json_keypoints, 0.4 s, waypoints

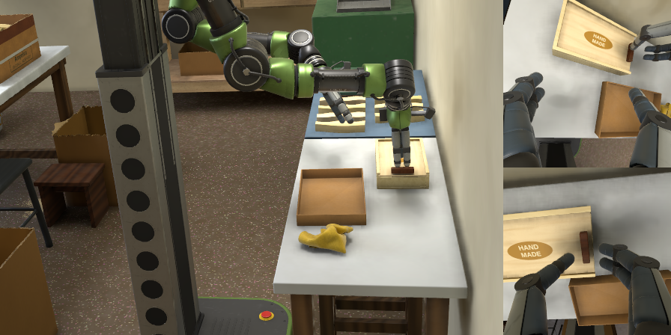R 558 -69 85, 7 1 -100, 1 -100 -1, 34, tips 0 -27 146, 12 24 146, -12 25 146. L 421 80 134, 51 -21 -83, 12 -94 31, 121, tips 0 70 146, 12 -69 147, -12 -69 147. Base. Camera 477 -1714 826, -16 89 -42, 99 14 -7
{"right": {"points": [550.1, -70.7, 204.3, 557.9, -42.3, 84.9, 558.5, -96.4, 84.3], "thumb": [0.0, -26.8, 145.6], "index": [11.5, 24.2, 146.3], "middle": [-11.5, 24.6, 146.2]}, "left": {"points": [359.5, 105.9, 234.4, 429.2, 13.9, 156.6, 412.3, 146.9, 112.3], "thumb": [0.0, 69.6, 145.5], "index": [11.5, -68.6, 146.8], "middle": [-11.5, -68.8, 146.9]}, "base": [0.0, 0.0, 0.000]}

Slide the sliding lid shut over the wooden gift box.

{"right": {"points": [488.0, -108.1, 230.2, 532.2, -71.1, 121.7, 533.5, -124.2, 117.2], "thumb": [0.0, -26.1, 145.1], "index": [11.5, 24.9, 146.4], "middle": [-11.5, 24.9, 146.2]}, "left": {"points": [339.8, 125.8, 252.0, 409.5, 35.9, 171.5, 391.2, 170.2, 130.3], "thumb": [0.0, 69.9, 145.3], "index": [11.5, -68.8, 146.7], "middle": [-11.5, -69.1, 146.1]}, "base": [-0.2, -0.4, 0.000]}
